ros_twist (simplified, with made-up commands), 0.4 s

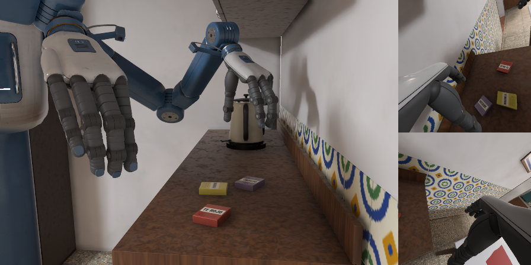R 677 127 200, 0 0 -100, 100 0 0, 136, tips 21 -15 175, 30 148 177, 6 149 178, -18 150 173, -40 147 146. L 515 601 200, 0 0 -100, -100 3 0, 134, tips 21 12 176, 34 -141 178, 9 -145 178, -14 -57 94, -31 -55 86. Camera 1183 -54 310, -79 59 -16, 60 80 -2

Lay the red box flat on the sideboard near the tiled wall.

right_twist: {linear: {x: 0.000, y: 0.000, z: 0.000}, angular: {x: 0.00, y: 0.00, z: 0.00}}
right_gripper: {position: 0.136}
right_thumb: {thumb_x: 0.000, thumb_y: 0.000, thumb_z: 0.000}
right_index: {index_x: 0.000, index_y: 0.000, index_z: 0.000}
right_middle: {middle_x: 0.000, middle_y: 0.000, middle_z: 0.000}
right_ring: {ring_x: 0.000, ring_y: 0.000, ring_z: 0.000}
right_little: {little_x: 0.000, little_y: 0.000, little_z: 0.000}
left_twist: {linear: {x: 0.088, y: -0.168, z: -0.097}, angular: {x: 0.11, y: -0.07, z: -0.80}}
left_gripper: {position: 0.108}
left_thumb: {thumb_x: 0.001, thumb_y: -0.031, thumb_z: 0.000}
left_index: {index_x: 0.001, index_y: 0.019, index_z: 0.000}
left_middle: {middle_x: 0.000, middle_y: 0.021, middle_z: 0.000}
left_ring: {ring_x: 0.000, ring_y: 0.000, ring_z: 0.000}
left_little: {little_x: 0.000, little_y: 0.000, little_z: 0.000}
